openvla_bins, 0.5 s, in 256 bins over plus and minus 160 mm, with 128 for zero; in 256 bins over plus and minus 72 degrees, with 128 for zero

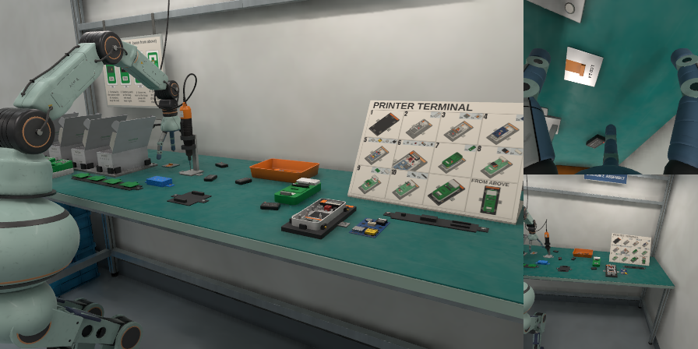R -355 -94 1673, 7 95 29, 66 -27 70, 142, tips 0 -82 146, 71 41 146, -71 41 146. Base. Camera 1172, -4 -97 -25

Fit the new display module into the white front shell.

135 138 127 128 128 128 255 128 128 128 128 128 128 128 128 128 128 128 128
